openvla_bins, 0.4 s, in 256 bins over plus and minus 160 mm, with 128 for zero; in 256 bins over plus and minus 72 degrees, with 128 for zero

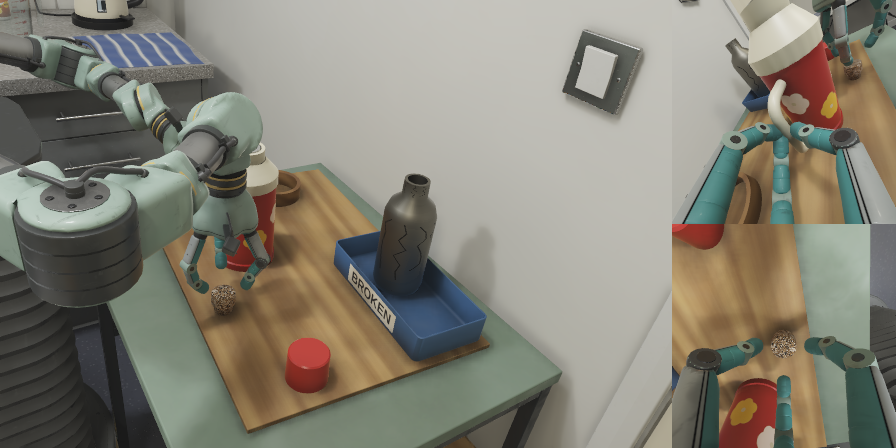R -167 76 855, -11 84 54, -96 -23 16, 54, tips 0 -35 147, 31 17 146, -30 17 147. L -194 -80 1038, 74 61 -29, -59 38 -71, 6, tips 0 16 145, 8 -6 145, -2 -6 143. Base. Camera 622, 11 -83 -54

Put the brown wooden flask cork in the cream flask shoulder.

127 131 131 128 128 128 86 128 132 128 125 127 128 131 126 128 128 128 128 128 128 128 18 128 128 128 128 128 128 128 128 128 128 128 128
